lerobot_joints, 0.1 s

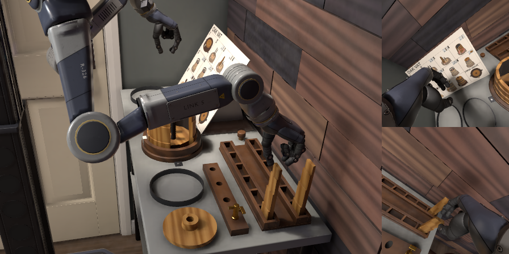R joints 68 36 -69 88 31 -64 5, 534 -328 181, 0 0 -100, 100 0 0, 24, tips 15 28 124, 24 66 126, 6 67 125, -10 40 66, -21 39 60. L joints 35 -3 -14 130 9 -91 -13, 378 271 251, 0 0 -100, -100 -9 0, 24, tips 15 -27 125, 24 -66 126, 6 -66 125, -10 -40 66, -22 -39 60. Torso joints 789. Base. Camera 149 -1027 703, 21 84 -50, 97 -23 3
{"right_j1.pos": 67.5, "right_j2.pos": 36.2, "right_j3.pos": -68.8, "right_j4.pos": 88.4, "right_j5.pos": 31.4, "right_j6.pos": -63.8, "right_j7.pos": 4.7, "right_grip.pos": 25, "right_thumb_x.pos": 14.7, "right_thumb_y.pos": 27.7, "right_thumb_z.pos": 124.5, "right_index_x.pos": 23.9, "right_index_y.pos": 66.1, "right_index_z.pos": 125.5, "right_middle_x.pos": 6.4, "right_middle_y.pos": 66.8, "right_middle_z.pos": 125.0, "right_ring_x.pos": -9.8, "right_ring_y.pos": 40.3, "right_ring_z.pos": 65.6, "right_little_x.pos": -21.0, "right_little_y.pos": 39.5, "right_little_z.pos": 59.6, "left_j1.pos": 34.6, "left_j2.pos": -3.0, "left_j3.pos": -14.0, "left_j4.pos": 129.7, "left_j5.pos": 8.7, "left_j6.pos": -90.6, "left_j7.pos": -12.9, "left_grip.pos": 25, "left_thumb_x.pos": 15.0, "left_thumb_y.pos": -27.1, "left_thumb_z.pos": 124.6, "left_index_x.pos": 23.6, "left_index_y.pos": -66.3, "left_index_z.pos": 125.6, "left_middle_x.pos": 6.5, "left_middle_y.pos": -66.2, "left_middle_z.pos": 125.4, "left_ring_x.pos": -10.0, "left_ring_y.pos": -40.2, "left_ring_z.pos": 66.1, "left_little_x.pos": -21.6, "left_little_y.pos": -38.9, "left_little_z.pos": 59.5, "t1.pos": 788.7, "forward.pos": 0.0, "left.pos": 0.0, "turn_left.pos": 0.0}

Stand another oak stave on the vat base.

{"right_j1.pos": 67.5, "right_j2.pos": 35.8, "right_j3.pos": -69.0, "right_j4.pos": 88.0, "right_j5.pos": 31.2, "right_j6.pos": -63.2, "right_j7.pos": 4.4, "right_grip.pos": 25, "right_thumb_x.pos": 14.5, "right_thumb_y.pos": 27.7, "right_thumb_z.pos": 124.5, "right_index_x.pos": 23.9, "right_index_y.pos": 66.1, "right_index_z.pos": 125.5, "right_middle_x.pos": 6.5, "right_middle_y.pos": 66.9, "right_middle_z.pos": 125.0, "right_ring_x.pos": -9.9, "right_ring_y.pos": 40.4, "right_ring_z.pos": 65.3, "right_little_x.pos": -20.7, "right_little_y.pos": 39.5, "right_little_z.pos": 59.7, "left_j1.pos": 34.6, "left_j2.pos": -3.0, "left_j3.pos": -14.0, "left_j4.pos": 129.7, "left_j5.pos": 8.7, "left_j6.pos": -90.6, "left_j7.pos": -12.9, "left_grip.pos": 25, "left_thumb_x.pos": 14.7, "left_thumb_y.pos": -26.7, "left_thumb_z.pos": 124.6, "left_index_x.pos": 23.6, "left_index_y.pos": -66.3, "left_index_z.pos": 125.6, "left_middle_x.pos": 6.5, "left_middle_y.pos": -66.2, "left_middle_z.pos": 125.4, "left_ring_x.pos": -10.0, "left_ring_y.pos": -40.3, "left_ring_z.pos": 66.2, "left_little_x.pos": -21.2, "left_little_y.pos": -39.4, "left_little_z.pos": 59.1, "t1.pos": 788.6, "forward.pos": -0.2, "left.pos": 0.0, "turn_left.pos": 0.0}
